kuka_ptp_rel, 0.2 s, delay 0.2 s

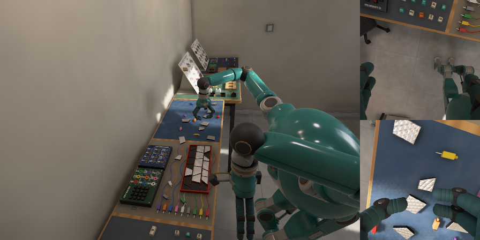R joints 98 107 -60 113 106 -90 23, 438 -398 84, 1 0 -100, 98 18 1, 32, tips 0 -25 130, 12 24 131, -12 24 131. L joints 51 135 0 104 -44 99 -66, 368 378 266, 0 0 -100, 0 -100 0, 126, tips 0 75 145, 12 -74 147, -12 -74 147. Torso joints 350. Base. Camera 468 758 786, 9 -85 -52, -100 -5 -8

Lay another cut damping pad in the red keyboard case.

R: PTP_REL {A1 -3.36, A2 2.91, A3 -2.96, A4 -5.71, A5 1.37, A6 3.72, A7 -21.78}
R: GRIP(32.2)
